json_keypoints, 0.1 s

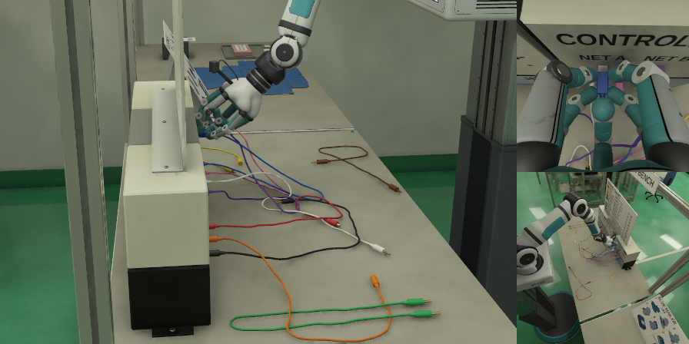R 717 239 174, 71 2 -70, -56 -60 -58, 23, tips 0 -25 147, 24 -8 146, 8 10 143, 13 -17 93, -13 -5 144. Base. Camera 816 1959 716, -12 -93 -35, -99 12 0
{"arm": {"points": [631.5, 236.8, 258.8, 728.7, 251.5, 186.6, 704.6, 225.8, 161.8], "thumb": [0.0, -24.6, 146.5], "index": [23.6, -8.0, 146.3], "middle": [8.0, 9.7, 143.1], "ring": [12.7, -17.2, 93.4], "little": [-12.8, -5.0, 143.7]}, "base": [0.0, 0.0, 0.000]}

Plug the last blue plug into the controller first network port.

{"arm": {"points": [634.6, 236.4, 259.1, 727.7, 246.4, 182.9, 712.3, 229.9, 166.8], "thumb": [0.0, -24.7, 147.3], "index": [23.7, -8.1, 146.3], "middle": [-0.8, 0.0, 135.1], "ring": [12.5, -17.3, 93.7], "little": [-1.7, -0.5, 137.3]}, "base": [0.1, -0.1, 0.000]}
